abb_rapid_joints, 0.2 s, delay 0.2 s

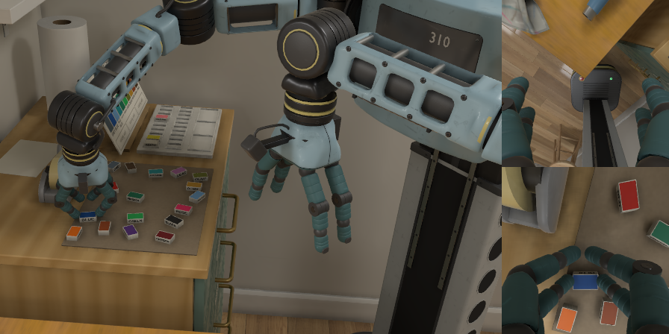R joints 86 39 -109 66 -96 82 52, 542 -350 825, -12 -28 -95, -92 39 0, 3, tips 19 -12 128, 19 7 126, -19 20 131, -19 -21 131. L joints 96 35 -84 106 -82 98 -18, 431 93 1027, 0 0 -100, 0 -100 0, 112, tips 19 66 131, 19 -66 131, -19 -66 131, -19 66 131. Torso joints 684. Base. Camera 872 551 1446, -54 -68 -49, -80 59 6
T_ROB_R: MoveAbsJ [85.5,39.1,-109.3,66.0,-95.7,82.1,52.2], vmax, fine, tool0;
T_ROB_R: g_MoveTo 3.1;
T_ROB_R: Set_thumb [18.6,-12.0,128.1];
T_ROB_R: Set_index [18.6,7.3,126.4];
T_ROB_R: Set_middle [-18.6,20.3,130.7];
T_ROB_R: Set_ring [-18.6,-20.5,130.7];
T_ROB_L: MoveAbsJ [96.2,35.1,-83.6,106.3,-82.3,98.1,-17.9], vmax, fine, tool0;
T_ROB_L: g_MoveTo 111.7;
T_ROB_L: Set_thumb [18.6,66.1,131.0];
T_ROB_L: Set_index [18.6,-66.1,131.1];
T_ROB_L: Set_middle [-18.6,-66.1,131.0];
T_ROB_L: Set_ring [-18.6,66.1,131.0];
Set_torso [684.4];
Set_base [0.0,0.0,0.0];

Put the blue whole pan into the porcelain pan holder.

T_ROB_R: MoveAbsJ [91.8,47.9,-110.5,81.1,-95.2,86.2,59.3], vmax, fine, tool0;
T_ROB_R: g_MoveTo 25.2;
T_ROB_R: Set_thumb [18.6,-20.9,131.1];
T_ROB_R: Set_index [18.6,20.1,131.1];
T_ROB_R: Set_middle [-18.6,20.3,131.7];
T_ROB_R: Set_ring [-18.6,-19.1,131.2];
T_ROB_L: MoveAbsJ [96.4,35.0,-83.4,106.3,-82.1,98.3,-17.8], vmax, fine, tool0;
Set_torso [682.6];
